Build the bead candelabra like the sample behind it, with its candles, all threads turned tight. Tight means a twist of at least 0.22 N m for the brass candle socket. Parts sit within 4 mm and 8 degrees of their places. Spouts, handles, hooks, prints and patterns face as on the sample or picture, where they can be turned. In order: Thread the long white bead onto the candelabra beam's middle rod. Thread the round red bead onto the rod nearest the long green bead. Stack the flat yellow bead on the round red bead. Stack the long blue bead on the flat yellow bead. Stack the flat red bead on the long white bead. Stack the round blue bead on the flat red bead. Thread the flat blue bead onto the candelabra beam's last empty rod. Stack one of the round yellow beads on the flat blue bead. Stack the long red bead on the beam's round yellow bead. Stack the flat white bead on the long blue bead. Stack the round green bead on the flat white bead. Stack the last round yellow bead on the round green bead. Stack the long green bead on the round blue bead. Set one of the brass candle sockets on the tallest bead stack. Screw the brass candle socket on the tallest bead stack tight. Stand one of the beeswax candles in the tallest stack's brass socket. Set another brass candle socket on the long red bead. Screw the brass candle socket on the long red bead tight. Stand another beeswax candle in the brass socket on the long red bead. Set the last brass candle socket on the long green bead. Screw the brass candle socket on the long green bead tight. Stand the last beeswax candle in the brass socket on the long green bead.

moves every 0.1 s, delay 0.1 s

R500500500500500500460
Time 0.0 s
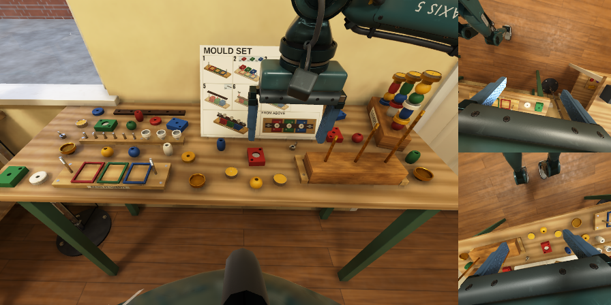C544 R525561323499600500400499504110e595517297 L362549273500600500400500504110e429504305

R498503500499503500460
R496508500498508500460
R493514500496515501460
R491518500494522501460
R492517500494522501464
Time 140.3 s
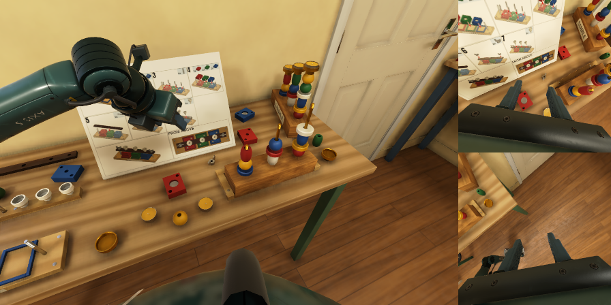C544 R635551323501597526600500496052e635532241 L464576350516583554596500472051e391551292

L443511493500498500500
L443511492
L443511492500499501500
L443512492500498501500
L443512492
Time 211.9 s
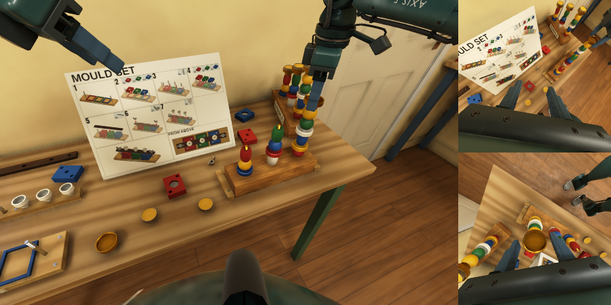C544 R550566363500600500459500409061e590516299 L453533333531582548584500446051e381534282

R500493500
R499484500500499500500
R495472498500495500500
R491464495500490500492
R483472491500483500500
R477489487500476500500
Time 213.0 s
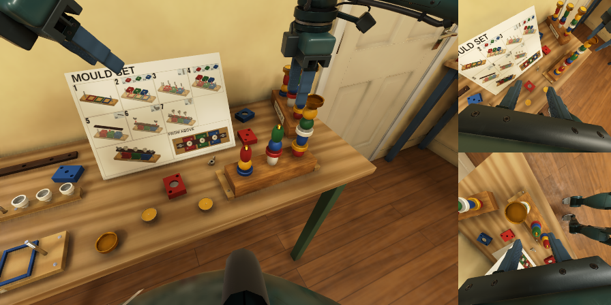C544 R534559354500600500512500401053e586513300 L453533333531582548584500446051e381534282

R469527483500471501500
R469527483500471501500
R469527482500472500500
R469528482500472500500
R469527482499472500500
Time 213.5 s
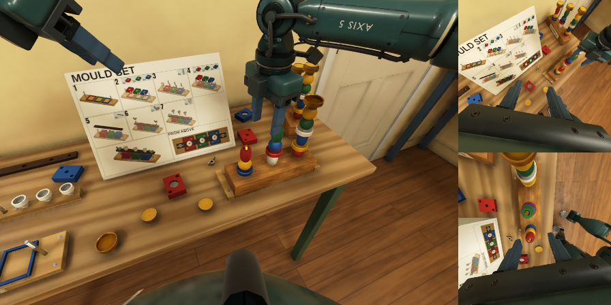C544 R518573345500600500560500420053e581519304 L453533333531582548584500446051e381534282

R469527483499472500500
R469527484500471500500
R471526485500471501500
R472526485500470501500
R473526486500470501500
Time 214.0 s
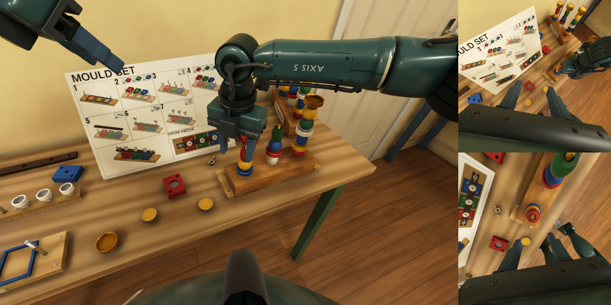C544 R503588336500600500592500461053e572527308 L453533333531582548584500446051e381534282

R473526487500470500500
R474528488500471500500
R476531488500471500500
R480535490500475500500
R484538492500481500500
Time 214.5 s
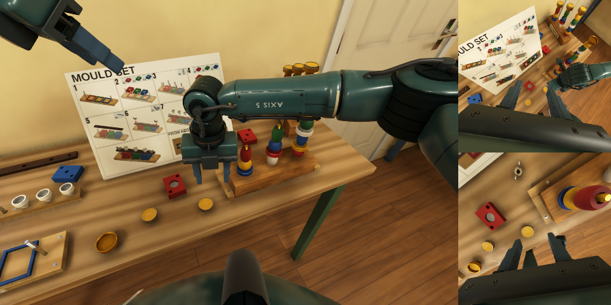C544 R489602329500600500599500514053e560535309 L453533333531582548584500446051e381534282

R490533495500489501500
R496522497500495501500
R500511500
hold
hold
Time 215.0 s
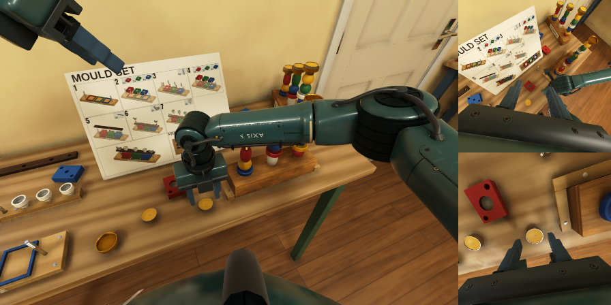C544 R484616327500600500595500532053e555543309 L453533333531582548584500446051e381534282

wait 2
R500501500
R499504499
R499507499
R500509499
R500510499
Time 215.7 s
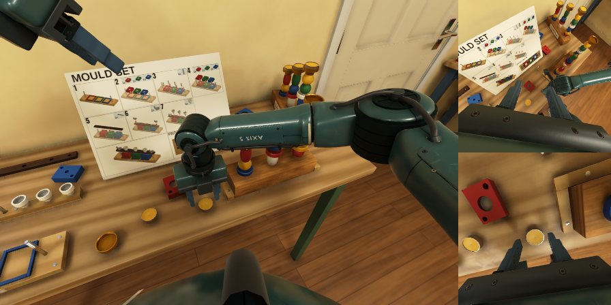C544 R484618327499600500595501532053e555544309 L453533333531582548584500446051e381534282

R500509499
R500506500
R500504500
hold
hold
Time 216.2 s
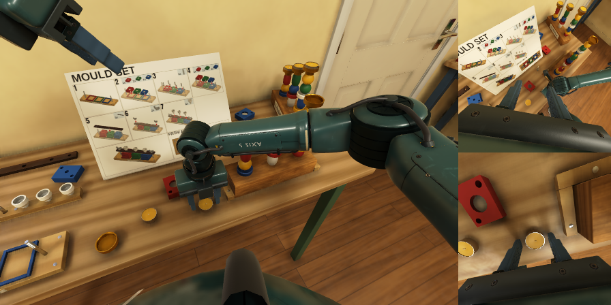C544 R484622327500600500595500532053e554546309 L453533333531582548584500446051e381534282

R500500500500500500483
hold
hold
hold
hold
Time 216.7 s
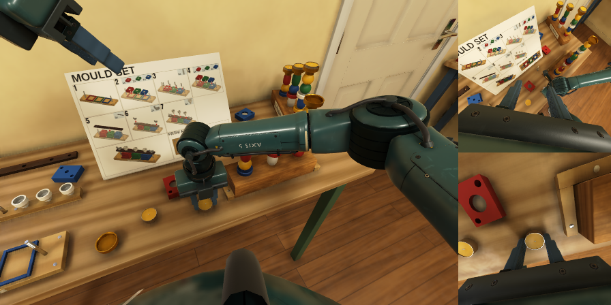C544 R484622327500600500595501532037e554546309 L453533333531582548584500446051e381534282

hold
R500491500
R501480500
R504465502
R508454503e511471501 Le500500500
R515449505
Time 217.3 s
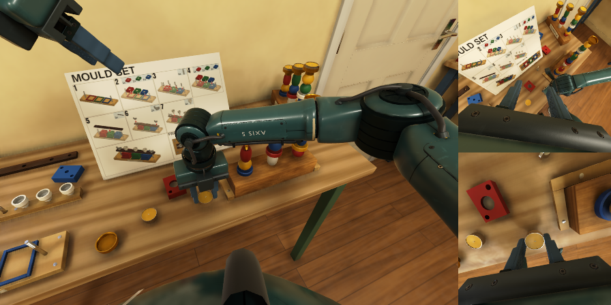C544 R485612327499600500595501532037e556542309 L453533333531582548584500446051e381534282

R522450506
R531455509
R537460512
R540464514
R542466514
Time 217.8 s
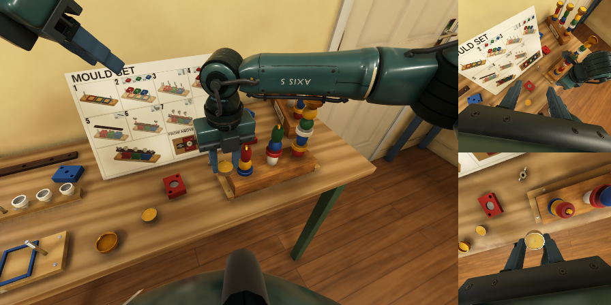C544 R500588331499600500595501532037e569528308 L453533333531582548584500446051e381534282

R542467515
R543468517
R543469518
R543469519
R544471518
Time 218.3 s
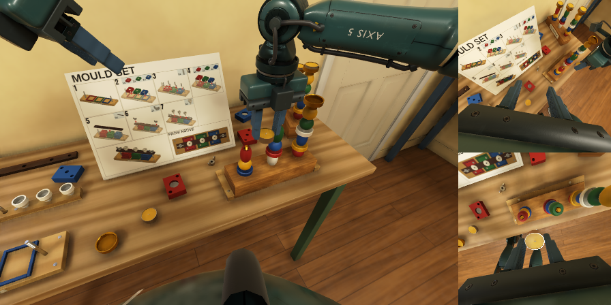C544 R522571340499600500595501532037e585521303 L453533333531582548584500446051e381534282

R545472518
R546475518
R545477519
R540485521
R533492522
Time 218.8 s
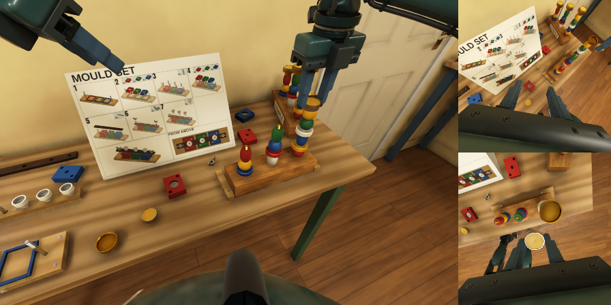C544 R545557350499600500595501532037e595517297 L453533333531582548584500446051e381534282

R520501519
R507506514
R500506508
hold
hold
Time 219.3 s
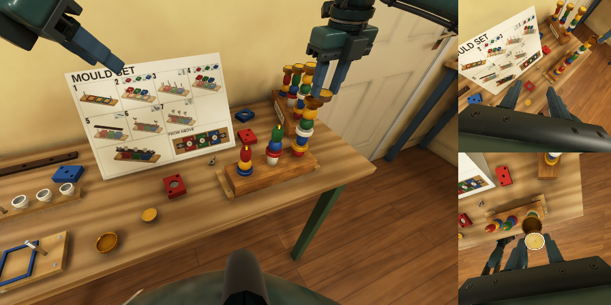C544 R552558358499600500595501532037e595518297 L453533333531582548584500446051e381534282

hold
hold
R498500503
R497500507
R495501511
R495503512
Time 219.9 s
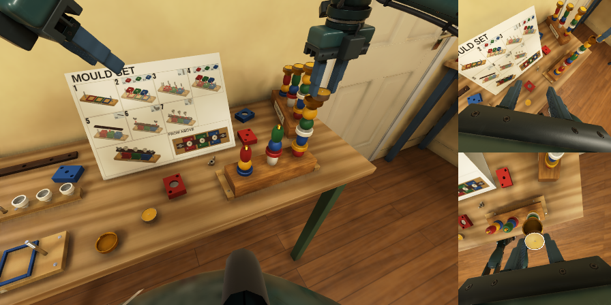C544 R551558359500600500595500532037e593518298 L453533333531582548584500446051e381534282

R496505509
R498507505
R499508501
R499509500
R500508500
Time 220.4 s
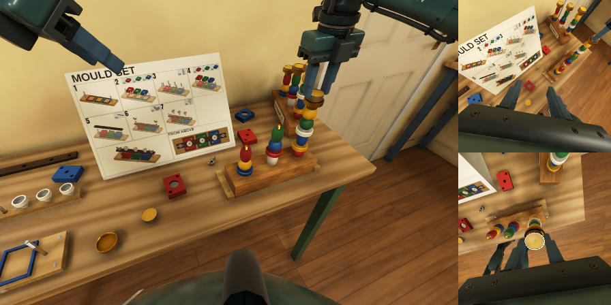C544 R549561363500600500595500532037e590519300 L453533333531582548584500446051e381534282

R500506500
R500503500
R500501500
hold
hold
R500500500499500500516 L497508497498498502510
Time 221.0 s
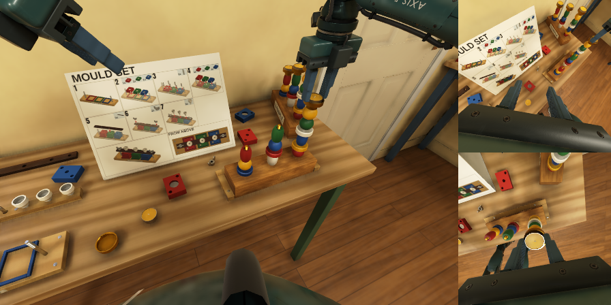C544 R549563363500600500595500532037e590521301 L453533333531582548584500446051e381534282

R500499500 L494519492496495503500
R500492500500500500500 L490534486492490505500
R501482499 L486545481488487506500
R503470496502501500500 L485551478486486506500
R506466493503501501500 L484552477486485506500
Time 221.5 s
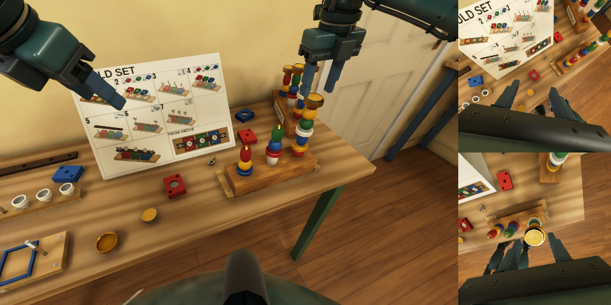C544 R550559362500600500595500532053e590519300 L448549326518590540591500459061e379537279

R512478487505502502500 L485552476486486505500
R518498482507503502500e536498478 L485552476486486504500
R522520477509504502500 L485552476487486503500
R524533474510505503500 L485552476487485503500
R526540472508506503500 L485551476488485502500
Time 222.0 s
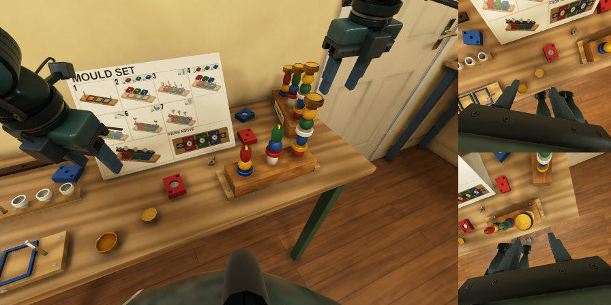C544 R558556354497599512596500527053e603516292 L440576313504598520599500484061e375543271

R527539472507507502500 L485551476489484501500
R527538471505508501500 L486551477491484500500
R528537469503509500500 L487551479492485499500
R530536469502511500500 L490550484494488499500
R530535469502511500500 L493547489496491500500
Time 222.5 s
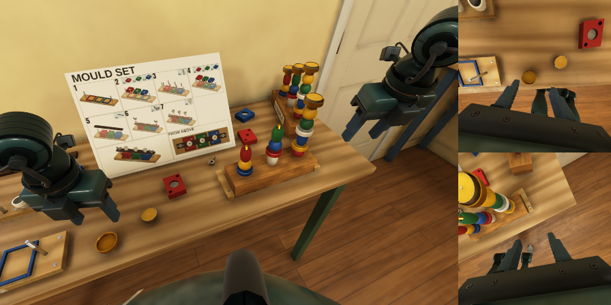C544 R572576339497597523599500513053e624528273 L433602302500600503599500512061e371546260

R528533471501510500500 L496535494
R525529474501509500500 L498522498499499500500
R519521481501507500500 L500510500
R512514488500504500500
R505506495 L500500500
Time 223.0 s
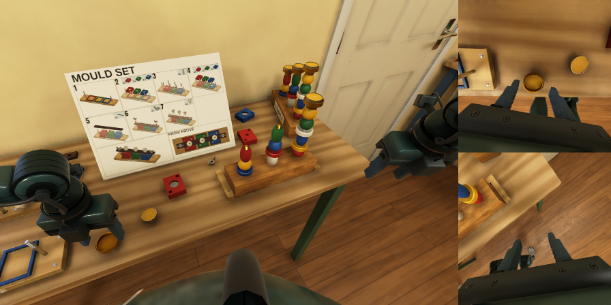C544 R585590326500597526600501497053e633535255 L432616299500600500598500518061e370549258

hold
R500500500
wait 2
L499502501
L498504501
L498508500
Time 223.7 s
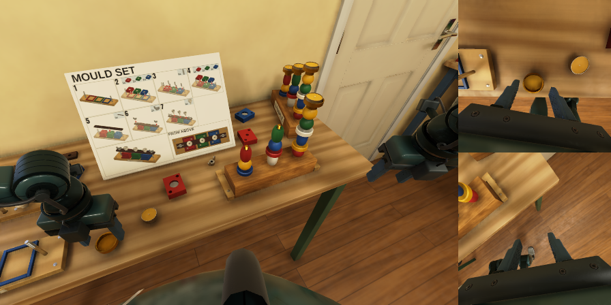C544 R585592325501597526600500496053e633536254 L432616299500600500598500517061e370549258

L498510500
L499511500
L499510500
L500507500
L500504500
